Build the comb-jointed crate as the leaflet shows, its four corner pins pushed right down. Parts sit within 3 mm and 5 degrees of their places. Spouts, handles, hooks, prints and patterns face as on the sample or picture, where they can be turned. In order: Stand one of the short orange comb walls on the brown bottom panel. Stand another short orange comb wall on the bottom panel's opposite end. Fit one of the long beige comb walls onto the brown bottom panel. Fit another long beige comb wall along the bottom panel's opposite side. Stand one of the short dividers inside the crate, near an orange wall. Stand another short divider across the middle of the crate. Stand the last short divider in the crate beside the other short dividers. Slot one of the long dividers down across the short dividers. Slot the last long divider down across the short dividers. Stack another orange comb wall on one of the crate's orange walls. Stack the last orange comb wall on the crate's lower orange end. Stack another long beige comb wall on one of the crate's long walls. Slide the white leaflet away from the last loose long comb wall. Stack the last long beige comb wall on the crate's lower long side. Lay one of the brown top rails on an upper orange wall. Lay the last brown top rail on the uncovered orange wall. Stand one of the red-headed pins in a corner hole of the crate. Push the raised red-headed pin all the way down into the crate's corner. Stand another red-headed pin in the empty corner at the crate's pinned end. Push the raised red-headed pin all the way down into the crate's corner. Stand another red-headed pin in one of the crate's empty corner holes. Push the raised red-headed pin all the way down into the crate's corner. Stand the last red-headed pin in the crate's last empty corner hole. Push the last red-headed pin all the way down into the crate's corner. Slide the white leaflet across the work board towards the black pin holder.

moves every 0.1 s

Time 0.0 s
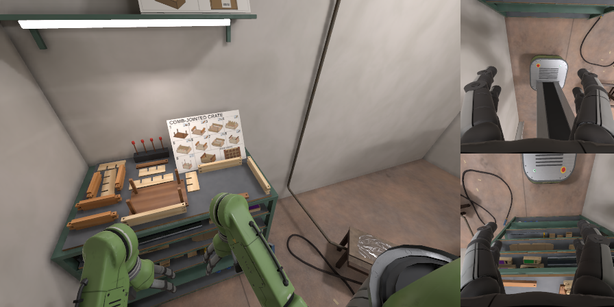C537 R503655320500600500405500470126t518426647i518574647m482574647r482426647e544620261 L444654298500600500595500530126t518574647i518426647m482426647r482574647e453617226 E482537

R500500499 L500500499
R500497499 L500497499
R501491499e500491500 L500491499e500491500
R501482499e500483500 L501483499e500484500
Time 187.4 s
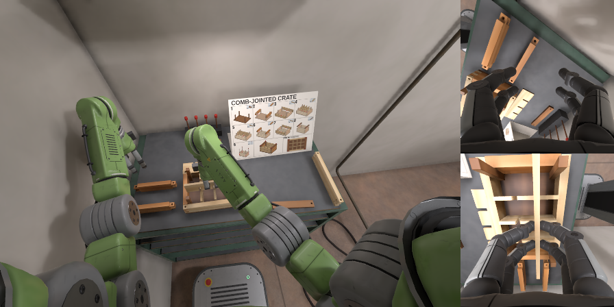C554 R487661336504600500514500401002t519492647i518510647m482509646r482491646e532610276 L411649354500600500438500578068t518542646i518458646m482458646r482542646e437606283 E494554

hold
R500502500500500498500
R499506500500500497500
R500507500
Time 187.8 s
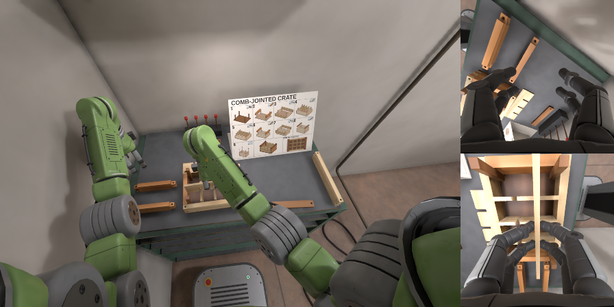C554 R486662337506600500514499401002t519492647i518510647m482509646r482491646e531610277 L411649354500600500438500578068t518542646i518458646m482458646r482542646e437606284 E494554

R501507499500500499500
R501506499
R501505498
R500504498
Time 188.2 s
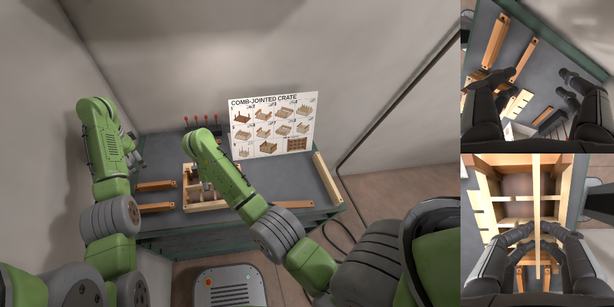C554 R486665337507600500514499401002t519492647i518510647m482509646r482491646e531611277 L411649354500600500438500578068t518542646i518458646m482458646r482542646e437606283 E494554

R499503498
R500503499500500502500
R501503500500500503500
R503503499500500503500
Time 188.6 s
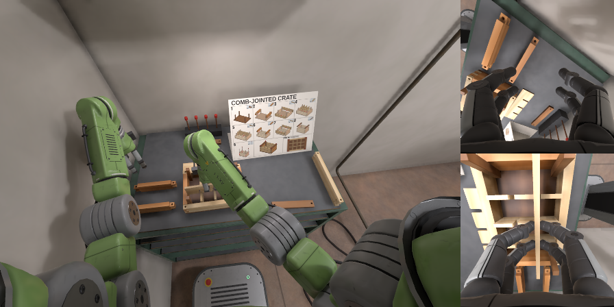C554 R486667337505600500514499401002t519492647i518510647m482509646r482491646e531612277 L411650354500600500438500578068t518542646i518458646m482458646r482542646e437606283 E494554

R504503499500500503500
R504504499500500503500
R504505500500500502500
R503506499
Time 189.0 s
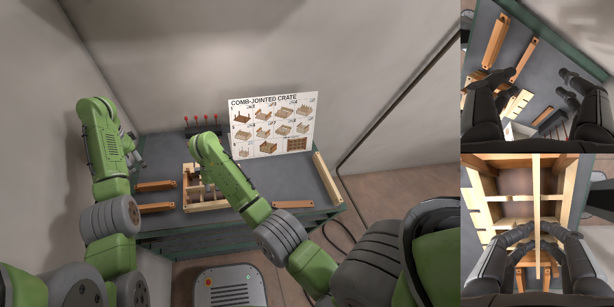C554 R487668337502600500514500401002t519492647i518510647m482509646r482491646e533614276 L411649354500600500438500578068t518542646i518458646m482458646r482542646e437606283 E494554

R502506499500500501500
R501506499
R501506499
R501507499
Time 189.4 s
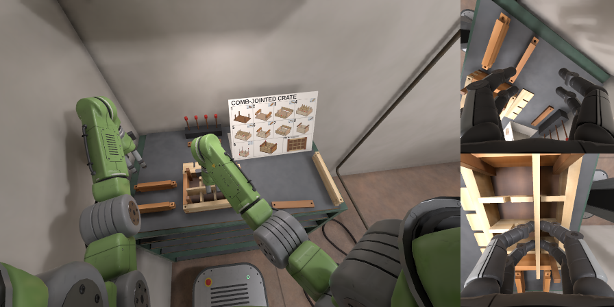C554 R487672337501600500514499401002t519492647i518510647m482509646r482491646e533616275 L411649354500600500438500578068t518542646i518458646m482458646r482542646e437606283 E494554

R501509499
R501510499
R501510499
R501509499
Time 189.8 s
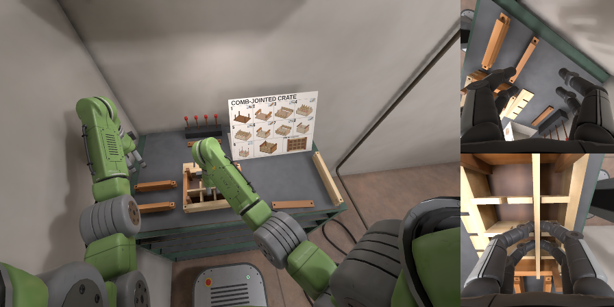C554 R487676337501600500514499401002t519492647i518510647m482509646r482491646e533618275 L411649354500600500438500578068t518542646i518458646m482458646r482542646e437606283 E494554

R501507499
R501504499
R501503499
hold
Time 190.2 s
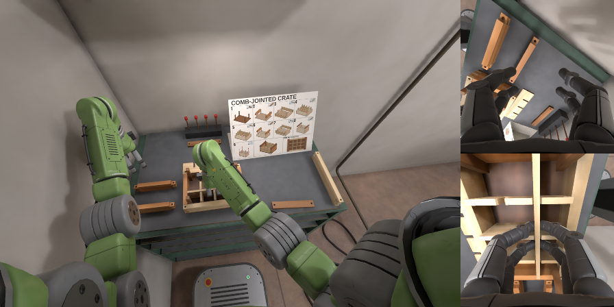C554 R487678337501600500514500401002t519492647i518510647m482509646r482491646e533618275 L411649354500600500438500578068t518542646i518458646m482458646r482542646e437606284 E494554

hold
hold
Rt500512495i500480491m500484493r500516493
Rt500504499i500493498m500494498r500506498
Rt500499500i500501500m500501500r500499500
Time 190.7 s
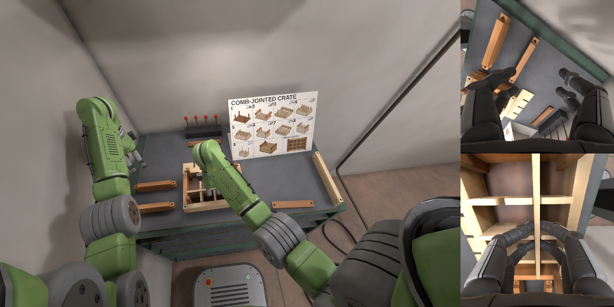C554 R487678337501600500514500401003t519491647i518510647m482510646r482491646e533618276 L411649354500600500438500578068t518542646i518458646m482458646r482542646e437606284 E494554

Rt500499500i500501500m500501500r500499500
Rt500498500i500501500m500502500r500499500
Rt500498499i500502499r500498499
Rt500495499i500505499m500504499r500496499
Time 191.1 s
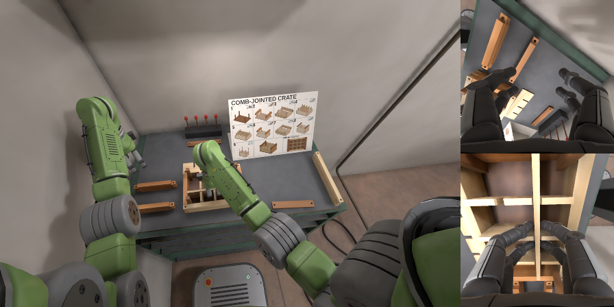C554 R487679337501600500514500401008t519488647i518512647m482512646r482489646e533619275 L411649354500600500438500578068t518542646i518458646m482458646r482542646e437606283 E494554

Ri500504499m500504500r500495500
Rr500497501
Rm500501501
hold
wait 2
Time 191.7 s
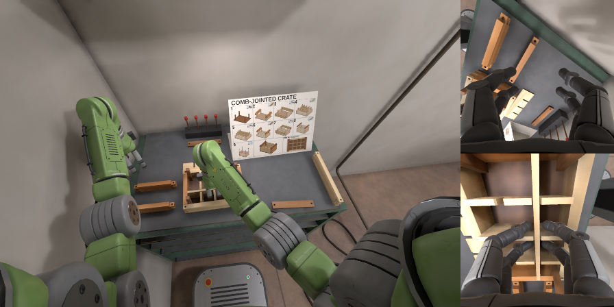C554 R487679337501600500514500401016t519484646i518516646m482516647r482484646e533619275 L411649354500600500438500578068t518542646i518458646m482458646r482542646e437606283 E494554

hold
R501495499e499501501 L506500502500502500500t500505500i500494500m500494500r500505500e502496502
R501489499 L513501505500504500500t500511500i500489500m500489500r500511500
R501483499 L522503511500507500500t500515500i500484500m500484500r500516500
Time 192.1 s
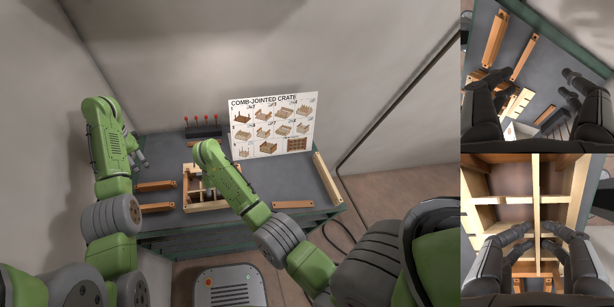C554 R487676337501600500514500401016t519484646i518516646m482516647r482484646e533619275 L414650356500600500441500581084t518550647i518450646m482450647r482549647e438605284 E494554

R502479499 L530505516500510500500t500518500i500483500m500483500r500518500
R501476499 L538507520500512500500i500484500m500484500r500516500
R502477499 L543507523501514500500t500510500
R505483496 L546508525501515500500t500506500
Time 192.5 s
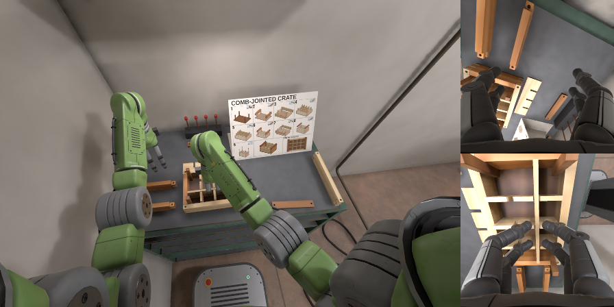C554 R487667337500600500514500401016t519484646i518516646m482515647r482484646e533615275 L430654365500600500457500590119t518567647i518432647m482432647r482568647e443606289 E494554

R508490492 L547508525501516500500m500499500
R513490486 L546508524501516500500t500499500
R518487481 L545509524501515500500t500499500
R521485478 L543515523501514499500t500499500
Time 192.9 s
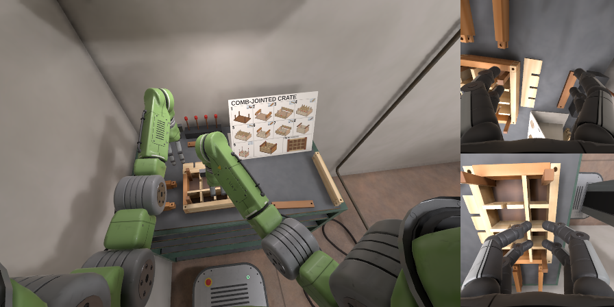C554 R492663332500600500514500401016t519484646i518516646m482515647r482484646e537614270 L447657374500600499476501597120t518568647i518432646m482432647r482568647e451605297 E494554

R520486478e514503483 L538522520501513499500e509499512
R515490483499501500500e509504489 L524529513501508500500e510503512
R510493489 L511532506501503500500
L502527501
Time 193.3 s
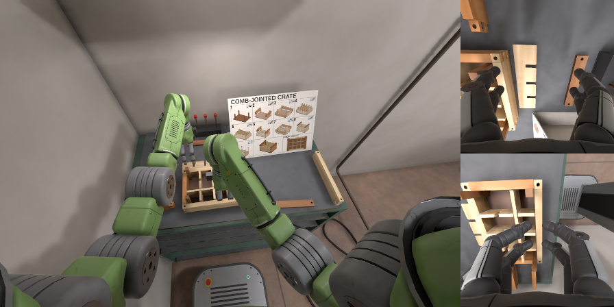C554 R498657325500600500513500401016t519484646i518516646m482515647r482485646e542613264 L458667381500600499489501599120t518568647i518432646m482432647r482568647e455604304 E494554

L499518499
R499500498 L498509499
hold
L500499498
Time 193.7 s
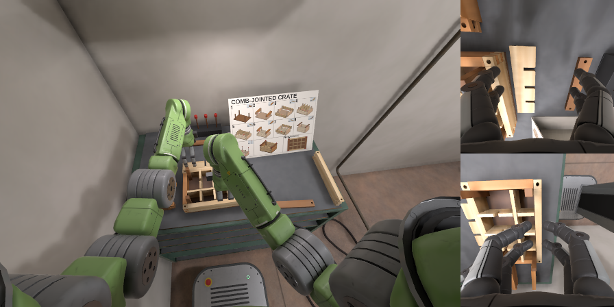C554 R498656324500600499513499401016t519484646i518516646m482515647r482485646e542613264 L458672381500600500488500599120t518568647i518432646m482432647r482568647e455606303 E494554

hold
hold
hold
hold
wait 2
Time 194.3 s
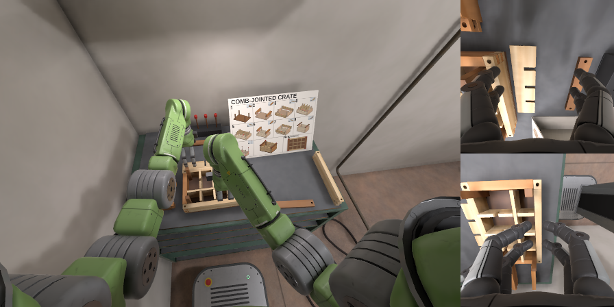C554 R498656324500600499513499401016t519484646i518516646m482515647r482485646e542613264 L458672381500600500488500599120t518568647i518432646m482432647r482568647e455606303 E494554

L500504499500501500500
L500511499
L500519499
L500524499500500500500
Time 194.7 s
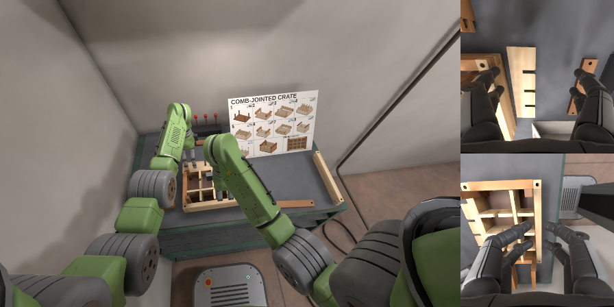C554 R498656325500600499513499401016t519484646i518516646m482515647r482485646e542613264 L458678381500600500489500599120t518568647i518432646m482432647r482568647e455608304 E494554

L500526499
L500523499
L500517498
L500511498
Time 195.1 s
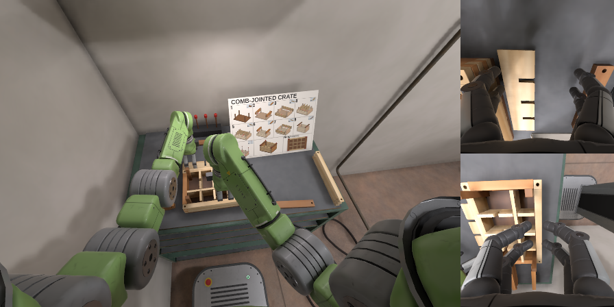C554 R498656324500600499513499401016t519484646i518516646m482515647r482485646e542613264 L458687381500600499489501599120t518568647i518432647m482433647r482568647e455610305 E494554

L500506500
L500502501m500499499
L500501502
L500503502i500501500
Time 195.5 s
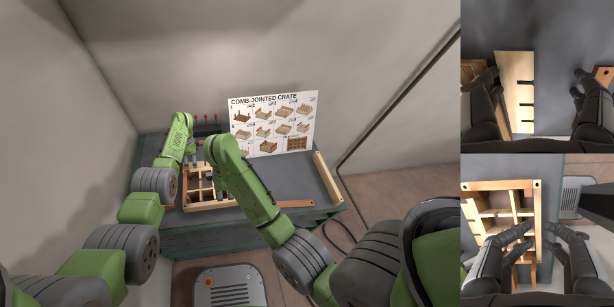C554 R498656325500600499513499401016t519484646i518516646m482515647r482485646e542613264 L457689382500600499489501599122t518568647i518430646m482430646r482568647e455609307 E494554

hold
L500502500i500503501m500502501
Li500504502
Li500505502m500504502
Lt500498500i500507502m500507502r500497500
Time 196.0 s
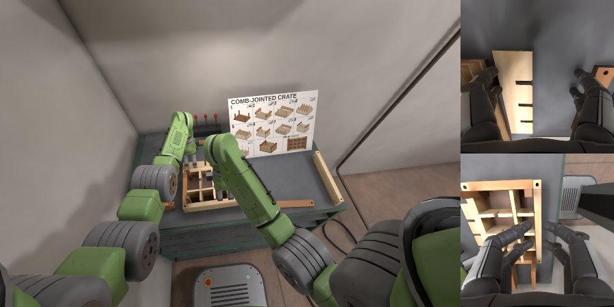C554 R498656325500600499513499401016t519484646i518516646m482515647r482485646e542613264 L457689382500600499489501599123t518568647i518429646m482429645r482568647e455608308 E494554

Lt500496500i500508501m500508501r500495500
Lt500496500r500495500
Lt500497500i500507501m500507501r500495500
Li500507501m500508501r500495500
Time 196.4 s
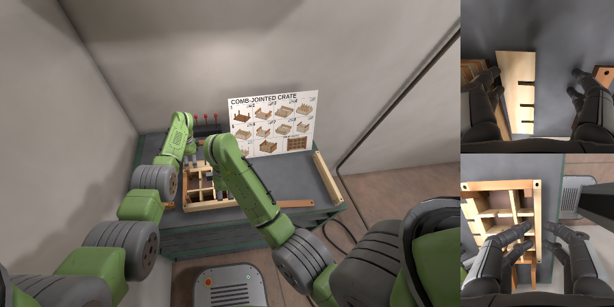C554 R498656325500600499513499401016t519484646i518516646m482515647r482485646e542613265 L457689382500600499489501599115t518564647i518433646m482433645r482562647e455608308 E494554

Lt500499500i500502501m500508501r500495500
Lt500498500m500508501r500495500
Lt500497500i500501501m500504501r500495500
Lr500495500
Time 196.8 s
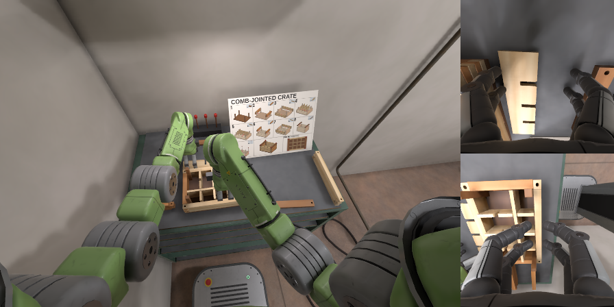C554 R498656325500600499513499401016t519484646i518516646m482515647r482485646e542613264 L457689382500600499489501599111t518561647i518434646m482436645r482556647e455608308 E494554

Lt500498500r500495500
Lt500498500m500503501r500495500
Lt500497500r500495500
Lm500503501r500495500
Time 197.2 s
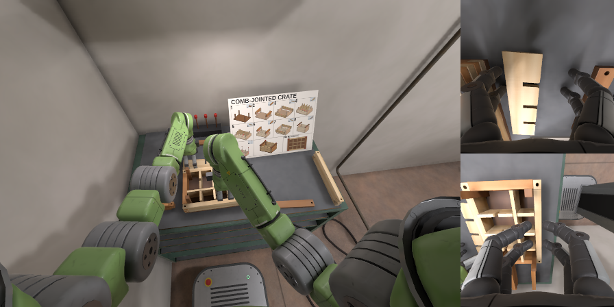C554 R498656325500600499513499401016t519484646i518516646m482515647r482485646e542613264 L457690382500600499489501599107t518558647i518435647m482437646r482551647e455609307 E494554

Lt500498500r500495500
Lt500498500r500495500
Lt500498500r500495500
Lt500498500r500495500
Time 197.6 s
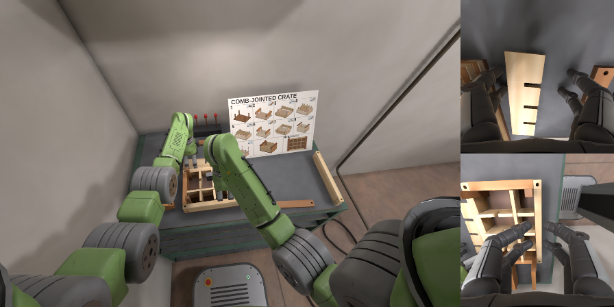C554 R498656324500600499513499401016t519484646i518516646m482515647r482485646e542613264 L457690382500600500489500599104t518555647i518435647m482438646r482545646e455609307 E494554

Lt500498500r500495500
Lt500498500r500495500
Lt500498500r500495500
Lt500498500r500495500
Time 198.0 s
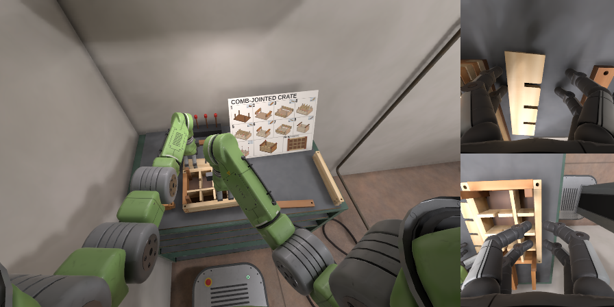C554 R498656324500600499513499401016t519484646i518516646m482515647r482485646e542613264 L457690382500600500489500599102t518553647i518435647m482438646r482539646e455609307 E494554

Lt500498500r500495500
Lt500498500r500495500
Lt500498500r500495500
Lt500498500r500495500
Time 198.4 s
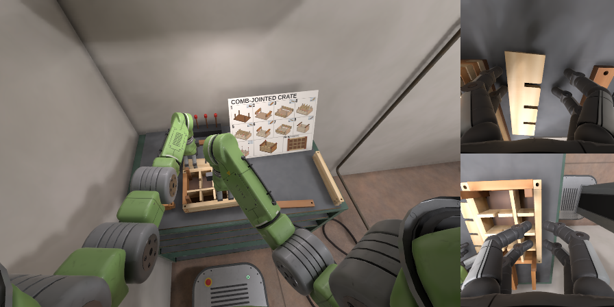C554 R498656324500600499513499401016t519484646i518516646m482515647r482485646e542613264 L457690382500600500489500599099t518551647i518435647m482438646r482534647e455609307 E494554

Lt500498500r500495500
Lt500503500r500495500
Lt500504500r500495500
Lr500495500
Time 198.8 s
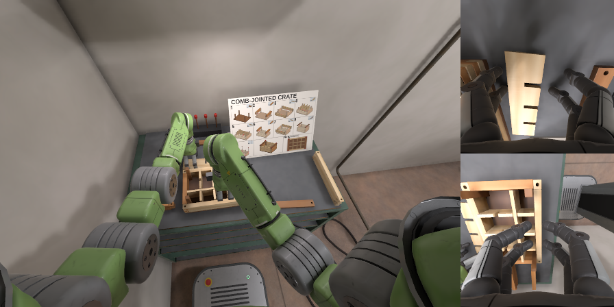C554 R498656324500600499513499401016t519484646i518516646m482515647r482485646e542613264 L457690382500600500489500599100t518551647i518435647m482438646r482529647e455609307 E494554

Lr500495500
Lr500495500
Lr500495500
Lr500495500
